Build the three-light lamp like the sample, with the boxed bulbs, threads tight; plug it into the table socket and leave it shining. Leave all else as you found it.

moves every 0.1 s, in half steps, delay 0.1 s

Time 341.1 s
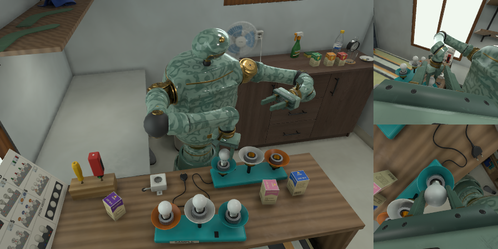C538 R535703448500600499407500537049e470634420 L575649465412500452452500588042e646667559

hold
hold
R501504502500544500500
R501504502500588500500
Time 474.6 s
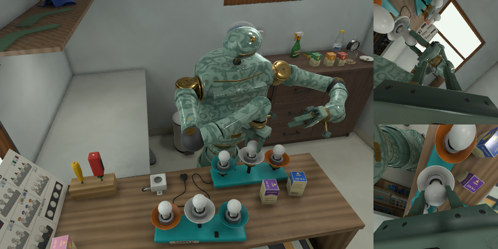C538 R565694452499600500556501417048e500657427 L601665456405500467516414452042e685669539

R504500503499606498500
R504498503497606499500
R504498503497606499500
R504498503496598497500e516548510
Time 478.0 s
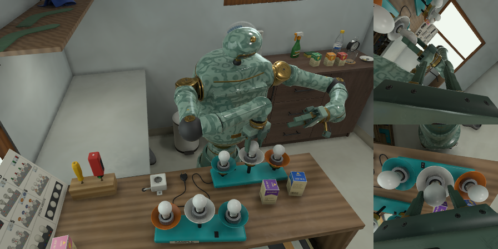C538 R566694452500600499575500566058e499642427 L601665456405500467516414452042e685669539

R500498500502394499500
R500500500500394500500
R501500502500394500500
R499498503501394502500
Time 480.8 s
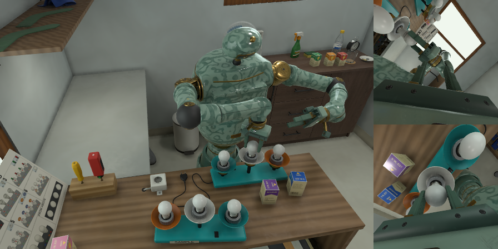C538 R565694452500600500427500568048e498633428 L601665456405500467516414452042e685669539

R507500505499610498500
R509500504498612496500
R509500504496612497500
R509500504497612499500
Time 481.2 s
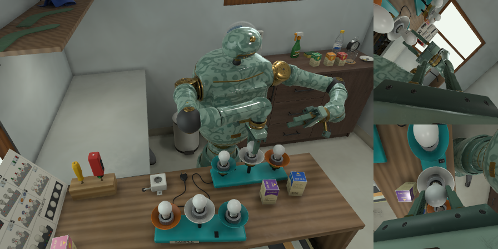C538 R565695452500600500501500600048e498637427 L601665456405500467516414452042e685669539

R508500503497612499500
R510500502496612497500
R510500502496612497500
R507498501497610499500e508534498
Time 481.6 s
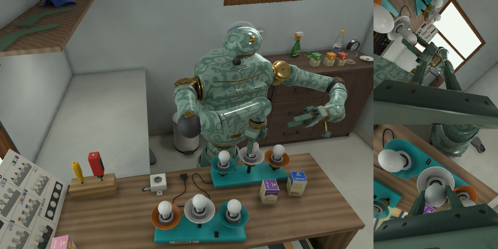C538 R565695452500600500574500567048e498642427 L601665456405500467516414452042e685669539

R507498501499610498500
R507498501499612498500
R507498501499612498500
R507498501499612498500
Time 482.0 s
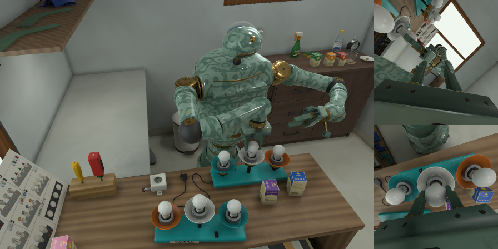C538 R565695452499600500600501491048e499649426 L601665456405500467516414452042e685669540

R505498502499612498500
R504498500499612498500
R504498500499612498500
R504498503496612497500
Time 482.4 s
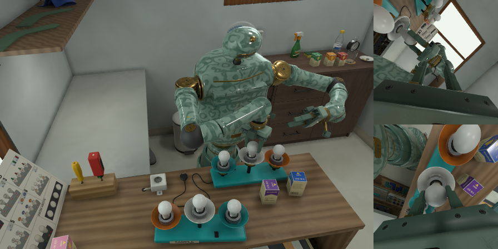C538 R566695452499600501561501421048e501656427 L601665456405500467516414452042e685669539

R504498503496612497500
R504498503497612499500e512540505
R504498503499584498500
R503498505499540498500
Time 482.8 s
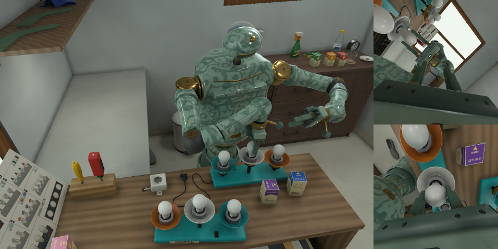C538 R566695452499600500485500401048e502663428 L601665456405500467516414452042e685669539

R503498505
hold
R501498502500500500500
hold
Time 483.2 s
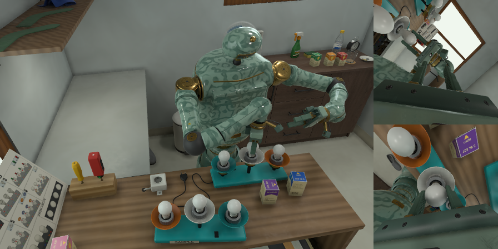C538 R566695452500600500477500403048e502663428 L601665456405500467516414452042e685669539

hold
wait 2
R501498502500500500500
hold
hold
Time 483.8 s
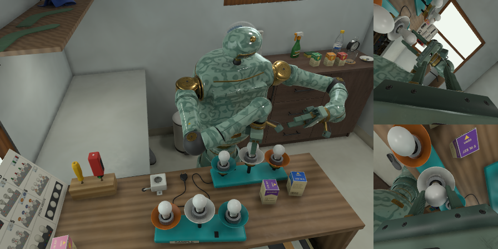C538 R566695452499600500478500403048e502663428 L601665456405500467516414452042e685669539

hold
R502498504500458500510
R503498505500412500500
R502498504500394500500
R498498501500392500500
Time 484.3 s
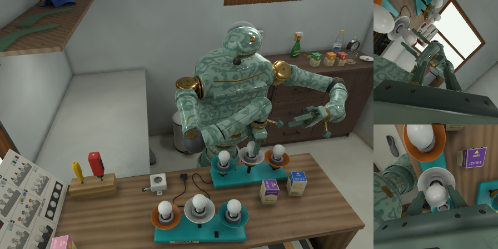C538 R566695452500600500530500405058e501658427 L601665456405500467516414452042e685669539

R498500501503392501500
R498500501501392502500
R500498500500392500500
R500498500502390499500e493476499
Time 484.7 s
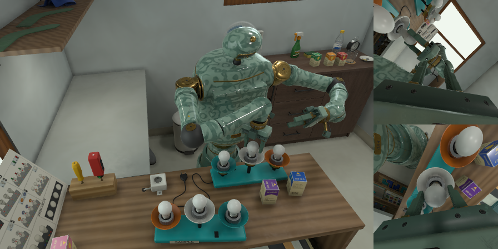C538 R566695452500600500590500457058e500651426 L601665456405500467516414452042e685669539

R498498501502390499500
R498500501500392500500
R500500500500392500500
R500498500500392500500
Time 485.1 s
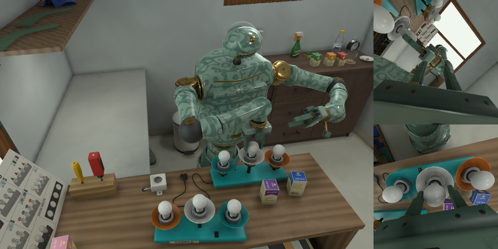C538 R566695452500600500592500538058e499645426 L601665456405500467516414452042e685669539

R499498498500392500500
R498498501501392502500
R498498501501392502500
R500498500502390499500
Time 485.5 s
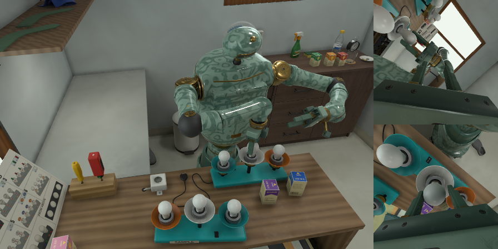C538 R566695452500600500535501594058e499638427 L601665456405500467516414452042e685669539

R500500500502390499500
R498500501500392500500e499486503
R498498501500392500500
R500498500501390502500
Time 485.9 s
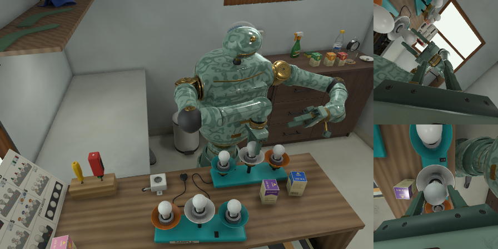C538 R566695452500600500454501589058e498634428 L601665456405500467516414452042e685669539

R500500500501390502500
R500500500502392499500
R498498501502392499500
R498498501501392502500
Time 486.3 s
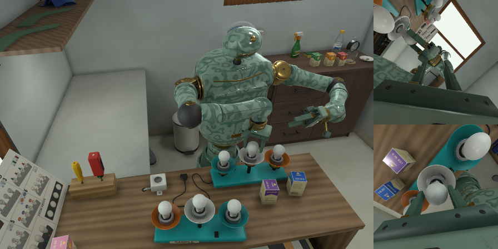C538 R566695452501600500404500526058e498630429 L601665456405500467516414452042e685669539

R498500501501390502500
R500500500502390499500
R500498500502392499500
R498498501500392500500
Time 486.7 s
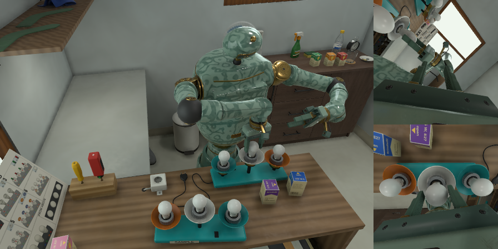C538 R566695452500600501415501447058e498626430 L601665456405500467516414452042e685669539

R498500501500390500500
R498498501501406502486
R500498500500480500500
R501500502500560500500
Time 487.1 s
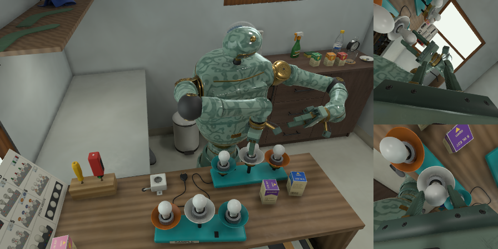C538 R566695452500600500455500411049e498624431 L601665456405500467516414452042e685669539

R501500502498598501500
R501500502498604501500
R501500502499604498493e496524493
R501500502499604498504
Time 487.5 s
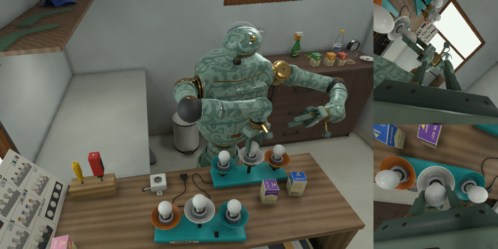C538 R566695452500600500406500465048e498627430 L601665456405500467516414452042e685669539

R501500502499604498500
R504498503499604498500
R504498503499604498500
R504498503499604498500
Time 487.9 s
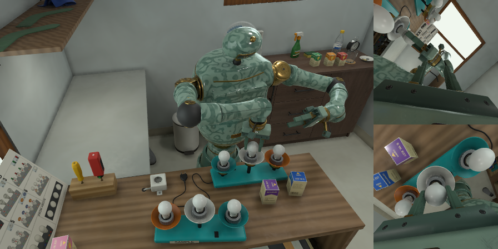C538 R565695452500600500409500542048e498631429 L601665456405500467516414452042e685669539

R504498503499604498500
R504498503499604498500
R505498502499604498500
R505498502497604499500
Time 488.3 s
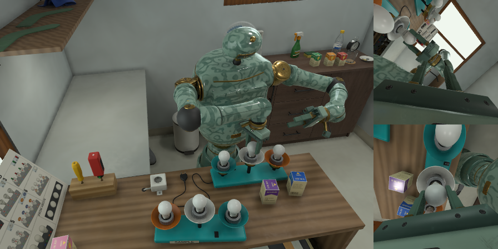C538 R565695452500600501465499594048e498634428 L601665456405500467516414452042e685669539

R505498502497604499500
R505498502496604497500
R505498502496604497500
R504498500497604499500
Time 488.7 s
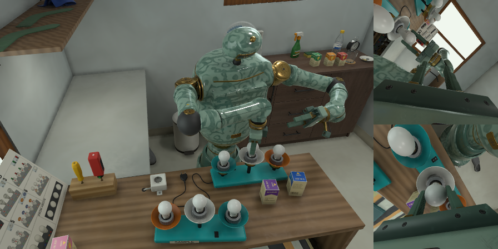C538 R565695452500600501541499591048e498639427 L601665456405500467516414452042e685669539

R504498500497604499500e505530497
R504498500496606500500
R504496500497604499500
R504496500497604499500
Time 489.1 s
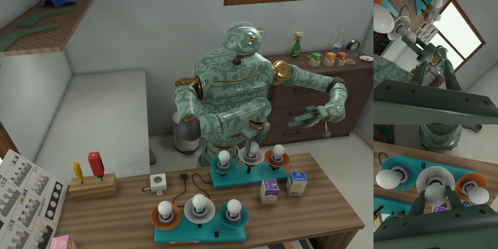C538 R565696452500600501594500535048e498645426 L601665456405500467516414452042e685669539

R504496500497604499500
R504496500498604501500
R504496500498606501500
R504496500498604501500
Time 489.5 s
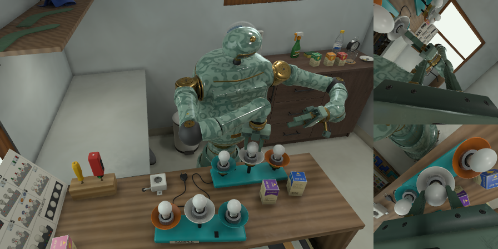C538 R565696452500600500592500460049e499651426 L601665456405500467516414452042e685669539

R504496500499592498500
R504498500499582498500
R503498501499576498500e505528502
R503498501499572498500
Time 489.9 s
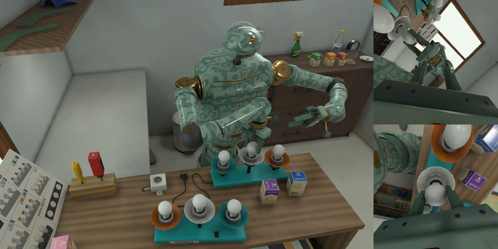C538 R566695452500600500553500415050e500656427 L601665456405500467516414452042e685669539

R502498499500546500500
hold
hold
hold
